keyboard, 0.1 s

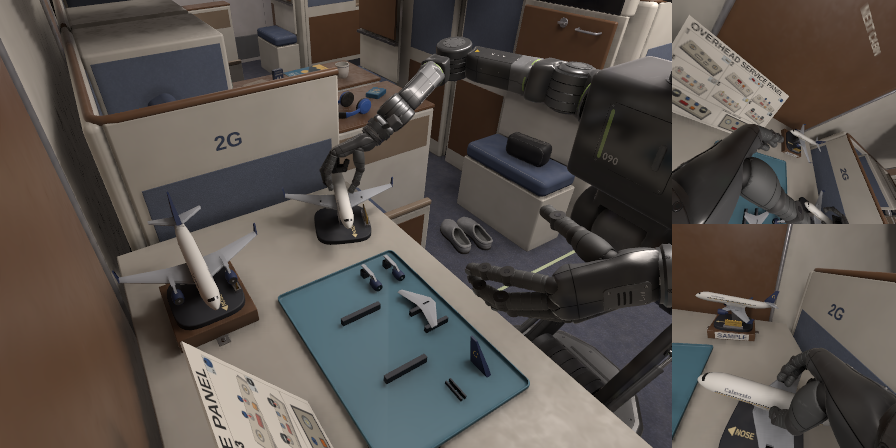R -6 575 913, -18 89 -41, -98 -21 -1, 36, tips 15 21 124, 23 73 126, 7 72 125, -10 41 62, -21 39 58. L 194 327 387, -47 16 86, 80 -34 50, 96, tips 15 12 123, 21 -106 124, 4 -106 125, -13 -107 122, -28 -104 102. Base. Camera 694, -2 60 80, 100 3 0

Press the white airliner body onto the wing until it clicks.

R> a6 r8 s1 j1 ring 0 0 1 little 0 0 2
